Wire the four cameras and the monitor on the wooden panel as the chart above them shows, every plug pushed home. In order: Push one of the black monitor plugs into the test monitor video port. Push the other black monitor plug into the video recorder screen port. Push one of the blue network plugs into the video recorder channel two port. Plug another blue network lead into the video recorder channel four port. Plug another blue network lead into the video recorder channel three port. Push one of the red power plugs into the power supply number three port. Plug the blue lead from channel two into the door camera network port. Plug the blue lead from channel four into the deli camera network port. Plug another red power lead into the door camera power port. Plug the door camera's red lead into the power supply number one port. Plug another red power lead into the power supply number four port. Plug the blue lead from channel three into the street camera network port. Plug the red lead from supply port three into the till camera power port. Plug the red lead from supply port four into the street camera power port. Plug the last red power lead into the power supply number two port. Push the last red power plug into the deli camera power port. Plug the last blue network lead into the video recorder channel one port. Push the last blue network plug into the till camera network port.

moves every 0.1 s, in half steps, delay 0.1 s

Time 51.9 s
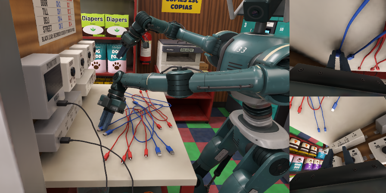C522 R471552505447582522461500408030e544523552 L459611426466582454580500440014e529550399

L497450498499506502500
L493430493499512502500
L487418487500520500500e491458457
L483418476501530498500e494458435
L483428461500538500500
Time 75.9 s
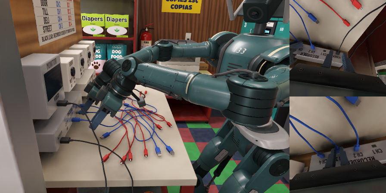C522 R441593429443582498503500400014e524540485 L461582383443582498504500400029e548535333

hold
R488498499
R481498499
R477500499
R477500499
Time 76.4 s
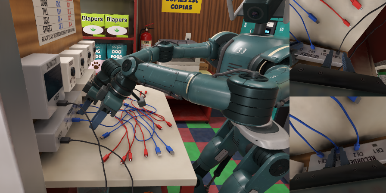C522 R439592429443582498503500400014e524541481 L462582383443582498504500400029e548535333

hold
R486500500
hold
hold
R496500499
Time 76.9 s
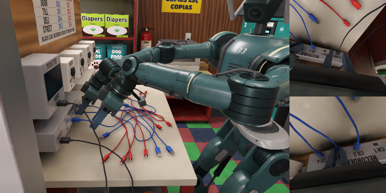C522 R438592429444583498503500400014e525542480 L462581383443582498504500400029e548535333

R503500499
hold
R503498499
hold
hold
R503498499500500500515
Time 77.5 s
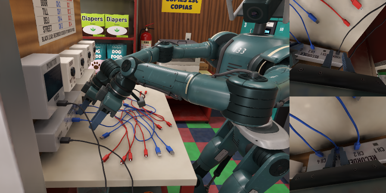C522 R438593429442582498503500400014e524541482 L461582383443582498504500400029e547535333

hold
hold
hold
R502500501
R506496502
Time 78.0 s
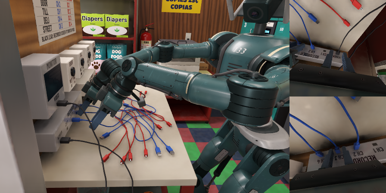C522 R439592429442581498503500400029e524541483 L461582383443582498504500400029e548535333

R515486503500502500500
R526474508500506500500
R534468521500520500500
R539466542501538498500
R545472558501552498497
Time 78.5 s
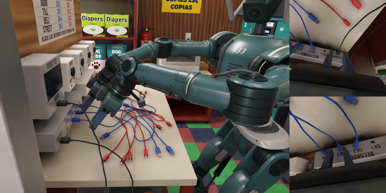C522 R444587432442581502496499400029e523536489 L461582383443582498504500400029e548535333

R549478570500564500500
R553484578501570498500
R558492578501572498500
R562498572501572498500
R567500568501572498500
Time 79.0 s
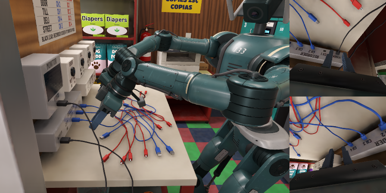C522 R460582452455581537436499423026e523530497 L461582383443582498504500400029e548535333

R573500563501572498500e500494517
R577500553501572498500e504476512
R581500544501572498500e506466509
R586500537501572498500e509458511
R586500530501572498500e510456507
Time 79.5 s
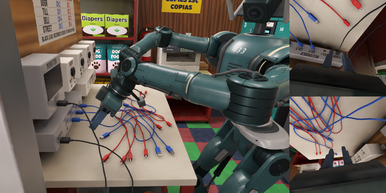C522 R479582466484582556404499474026e523525500 L461582383443582498504500400029e548535333

R587498521501574498500e511456505
R586500508498572499500e510464510
R586502498498572499500
R583502492499572497500
R583504485499572497500
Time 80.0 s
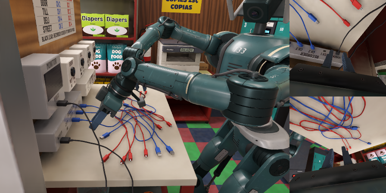C522 R502582471522582553408499540026e526516504 L461582383443582498504500400029e548535333

R580508475500572500500
R576510467500574500500
R569510463499574497500e506498533 L499500502500496500500
R562510460499572497500 L499500504500490500500
R552508456498572499500 L499500516500480500500
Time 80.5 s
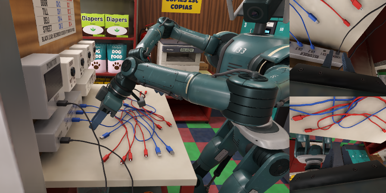C522 R525585463552582524459499591026e527516515 L461582383443582496507500400029e547535334

R544510453498572499500 L496500534500466500500
R533510452500572500500 L497502551500456500500
R523510453500572500500 L499506565500452500500
R516510455498572499500 L505510571498450499500
R508510457498572499500e514486529 L508520573498448499500
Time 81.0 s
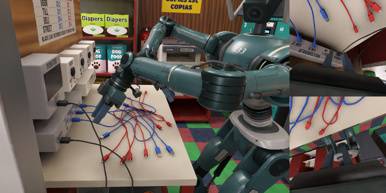C522 R534587452556582490519499598026e529515522 L461582394447582479538501407029e537534347

R498518460500570500500 L511532568500450500500
R489528463500570500500 L514544561500456500500
R482536470499568502500 L513552548500466500500
R476540479499560502500 L509558536500476500500
R480534484500546500500 L507552522500486500500
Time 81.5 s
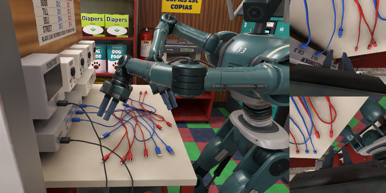C522 R533594441537582456576500565026e532513528 L464592412461582458573500432029e528539374

R487522491500530500500 L502534511500494500500
R492510497502514501500 L501516503
L501504503502498501500
R500502500500500500500
L500500500
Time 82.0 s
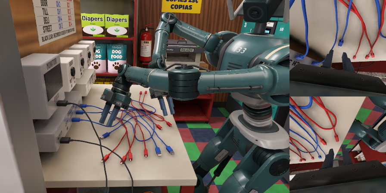C522 R530599439525582449590500544026e532511527 L465600415464582455578501438029e528543379

R500500500
hold
hold
hold
R502512501500502500500 L501512498501500498493
R502522504 L503522495
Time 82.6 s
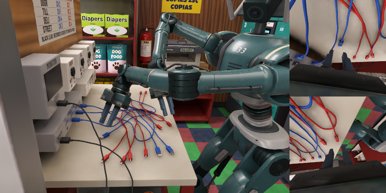C522 R530600439525582448590500543026e532512526 L465601415464582456578501438025e528544379

R502526504 L505526493
R502526504 L503526495
R502528501 L499530497
R500526500 L499532497
R500520500500502500500 L500526500
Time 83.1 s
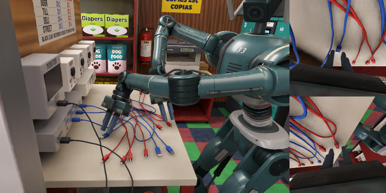C522 R531607440525582448590500543026e530516525 L465609413464582456578500438022e528548379

R500512500 L499514502
L502504501
L502498501
L500496500
hold
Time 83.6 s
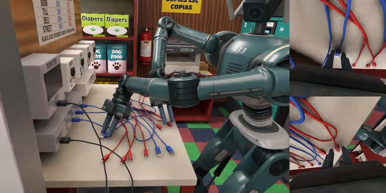C522 R530609440524582448591500542026e530517525 L465610414464582456578500438022e528548379

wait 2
R500502500
R500506500
R500508500
R500508500
R500508500
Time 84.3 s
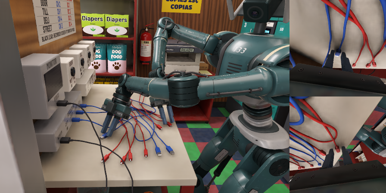C522 R531610440524582448591500542026e529517524 L465610414464582456578500438022e528548379

R500508500
R500500500
hold
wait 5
R501502498500498500474 L500500500500500500478
hold
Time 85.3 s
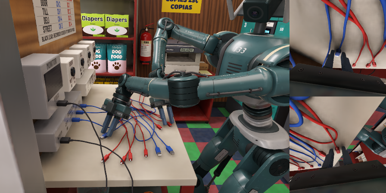C522 R531611440524582448591500542026e529518524 L465610414464582456578500438022e528548379

R501502498500500500500
hold
hold
hold
hold
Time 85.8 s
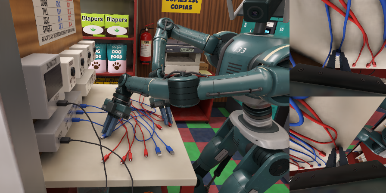C522 R530611439524582448590500543011e529518524 L465610414464582456578500438014e528548379

hold
R500496500
R502488501500498500500 L500498500
R504472505500492500500 L500496500
R509456511500484500500 L500494500
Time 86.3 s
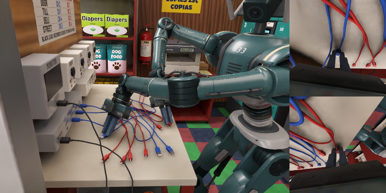C522 R531609440525582449590500544011e530516525 L465610414464582456578500438014e528548379

R519446525500466500500 L500490500
R528442544500448500500 L500486500
R529442561498438499500 L498480499500502500500
R526446571498432499500 L497474501
R517458582500430500500 L497470501500504500500
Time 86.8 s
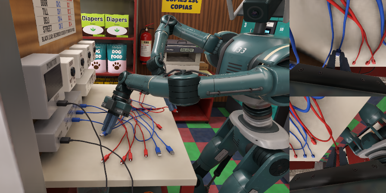C522 R536595449542582461568500573011e534514533 L465607414464582456578500437014e528546378

R506470594500430500500 L496468499500506500500
R493480602501430498500 L493462500500506500500
R482486607501428498500 L493460503500508500500
R474490608500428500500e509496511 L490460500500512500500
R466490610502430501500e511492512 L488460499500514500500
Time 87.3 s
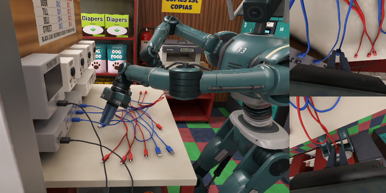C522 R536587478557582498502501600011e538514541 L464596414461582459573501432014e528540376

R454488609502430501500e509496511 L487460498500518500500
R446490606502428501500e508498510 L484464499500520500500
R439490603502428501500e508498510 L481468499499522502500
R432490599502430501500e509496511 L482468498501524503500
R424490593500428500500e511496512 L484468499502524501500
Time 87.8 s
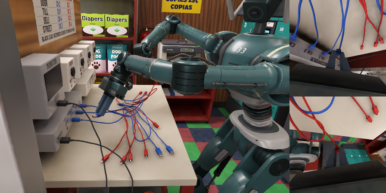C522 R524584504548582531445500584011e540514543 L460587414455582465561500421014e528536372

R419492585502428501500e509498511 L484468499500524500500
R414494579502428501500e509496508 L486466500500522500500
R411498570502430501500 L488462499500520500500
R408498560502428501500 L491458499500520500500
R405500554501428503500 L493456500500518500500
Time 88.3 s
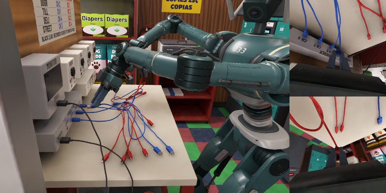C522 R500582528515582555403501525011e543514547 L456576413448582477541501409014e530530366

R406500542499428502500 L494454501500516500500
R404500534500428500500e510522521 L496452502500516500500
R408500524501430503500e509528523 L497454501500516500500
R409502515501428503500e512530525 L496454502500516500500
R412500508499428502500 L496456502500516500500
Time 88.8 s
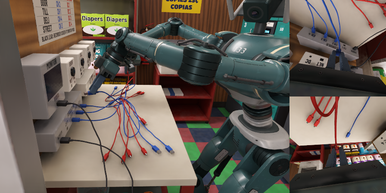C522 R477582537481582554406500466011e545517551 L454565414445582485527501404014e531526364

R418500502499428502500 L493460503500516500500
R425500492501428503500 L492468502502516501500
R431500487501428503500 L491472503501516503500
R441500479499428502500 L492478502499514502500
R450500473499430502500 L492484502500512500500
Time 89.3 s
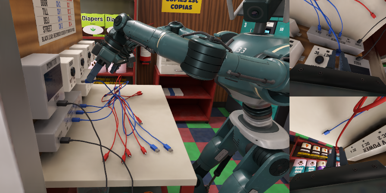C522 R456581536452582530448500415011e548522555 L452555414443582494512501401014e533522362

R460500473499436502500 L493492503500508500500
R472500474499444502500 L494496501500506500500
R484500481501460503500 L496498502500504500500
R492500490501478503500
R496500495500492500500
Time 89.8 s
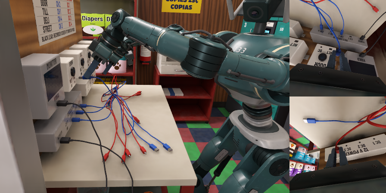C522 R447581530442582500499500400011e548526556 L451552415443582498504501400014e533522362

R498500499
hold
hold
hold
hold
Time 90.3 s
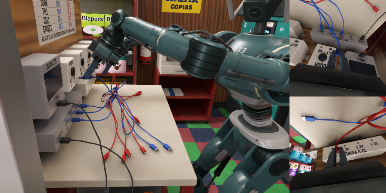C522 R447581529442582498503500400011e548527556 L451552415443582498504501400014e533522362

hold
R497512491 L494512508
R491528482 L488526518
R485544473 L482542529498500499500
R481550468e473508472 L477546533497498501500
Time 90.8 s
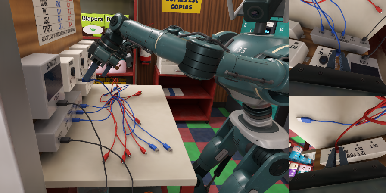C522 R445585527442582498503500400011e546528555 L449556418443582498504501400014e532523364

R475536473e473506469 L473536525
R470518487e475512473 L472518510
R475506495 L474504502
R480502498 L478500500
R486500500 L486500500
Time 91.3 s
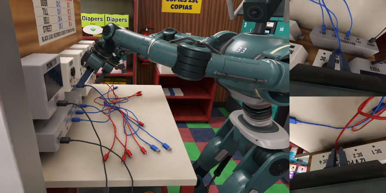C522 R438592522443582498503500400011e538531547 L441563422443582497505500400014e529527375

R490500500 L490500500
L493500500
hold
hold
R490500500 L488500499
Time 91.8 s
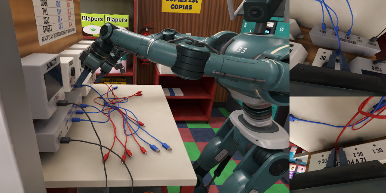C522 R437592522443582498503500400011e538531546 L440563422443582497505500400014e529527376

R483500500 L480500498
R480500501 L478502497
R477502501 L477502499
L477502499
L478502497
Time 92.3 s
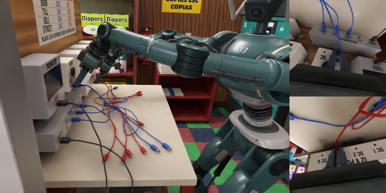C522 R436592522444583498503500400011e536532544 L439563422445583497505499400014e528527379

hold
hold
R483502500
R478502500 L475502497
R476502500
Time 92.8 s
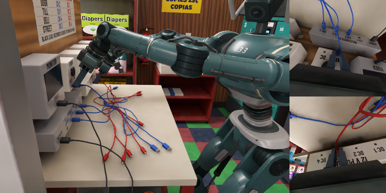C522 R435592522444583498503500400011e535533543 L439563422445583497505499400014e528527380

R473502501 L472502498
hold
hold
R473502501 L487502498
L499502497500500507510
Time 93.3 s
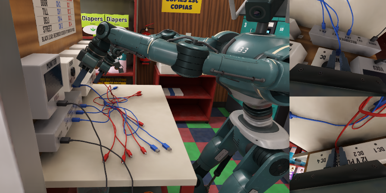C522 R435592522445583498503500400011e535533542 L439563422445583497505499400014e528527381

L501502498499500504506
L500504500
hold
hold
hold
L494506501501500498480
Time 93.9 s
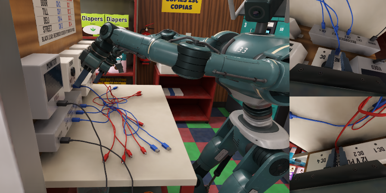C522 R435592522445584498503500400011e535533543 L440562422442582496505499400020e529527376

hold
L493506500
hold
L488506499
L481506499
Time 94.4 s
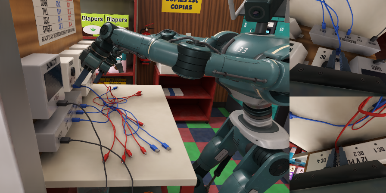C522 R435592522445584498503500400011e535533543 L440562422443582497505500400014e529527377

L477506499
L471508497
L471508497
hold
L478508497499500504500
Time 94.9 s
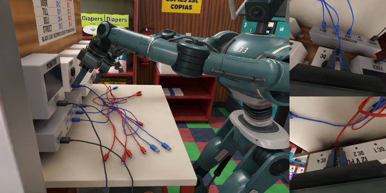C522 R435592522445583498503500400011e535533542 L439562422444583497505500400014e528527380

hold
hold
R487502501 L487506498
R499500502 L497506498
R502500501
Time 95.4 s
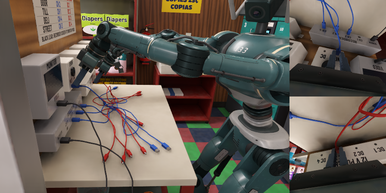C522 R435592522444583498503500400011e536533543 L439562422444583497505500400014e528527379

hold
R500500500
hold
L498502499500500500500
hold
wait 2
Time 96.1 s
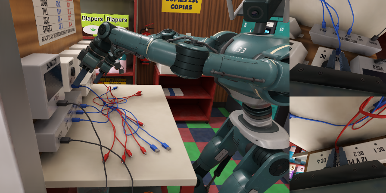C522 R435592522442582498503500400011e537532545 L439562422443582497505500400014e529527377

L500500500
hold
hold
hold
R502500501500500500515 L500500500500500500515
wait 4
R503498499 L502498501
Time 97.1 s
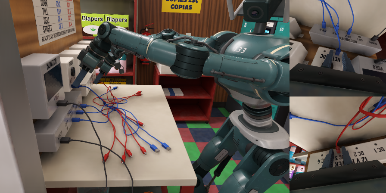C522 R435592522442582498503500400026e537532545 L439562422443582497505500400029e529527377

R504496501 L506498499
R512488501 L515488496499498502500
R520480502501502498500 L529474493500494500500
R533472501501506498500 L546464483500484500500
R544466499500512500503 L556460468500472500497
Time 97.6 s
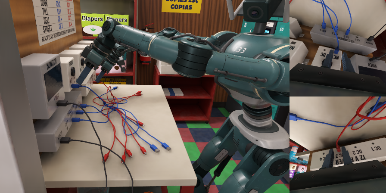C522 R439589522443582499502500400026e539530547 L444558421443582495508500400029e529525374

R548466494500522500500 L550468449499458497500
R542472485500532500500 L535480432499444497500
R529482472500542500500 L520494422499434497500
R517494458501548498500 L514502420499432497500
R509502448499550497500 L519518426500434500500
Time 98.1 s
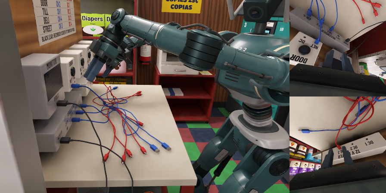C522 R450582516445582518469500405029e540522547 L454552402454582466559500420026e532518368

R510506446500552500500 L531538434500436500500
R515512443500554500500 L543562445499440497500
R518518442500554500500 L553584454499446497500
R521526441500552500500 L559598460498448499500e500534476
R520530443500548500500 L563602465500448500500e501520481
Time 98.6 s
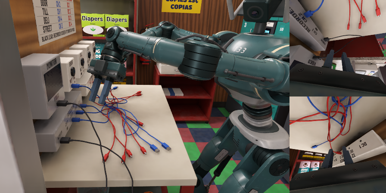C522 R453585502459582540430500429029e531522531 L465568388477582448591500459026e531524365

R510534451500542500500 L563598473500450500500e501514488
R498542460500534500500 L561596479501452498500e500518493
R489544470500524500500 L553588483501456498500
R485538480500516500500 L546574490500462500500
R486528488500510500500 L532552495500474500500
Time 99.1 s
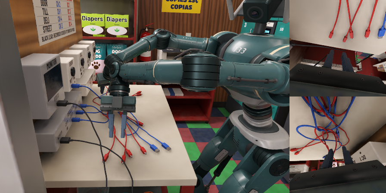C522 R454596491475582551411500455029e523530511 L481594382501582443600500502026e532530361

R492516494500506500500 L518530498500486500500
R494508498 L508514498500492500500
hold
R500500500
hold
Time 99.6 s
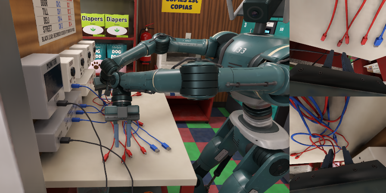C522 R452599490477582552409500459029e522535505 L485600381507582443599500512026e531535360

hold
R498500499500502500471
R491504496500506500500
R486510493500510500500
R484516491
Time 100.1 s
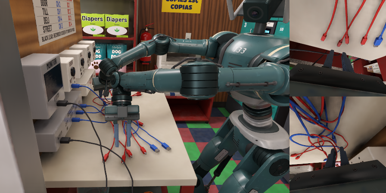C522 R451599489478582553408500462010e522536503 L485600381507582443599500512026e531535361

R485522494499502502500
R488524496
R495524497
R503518499
R508510503
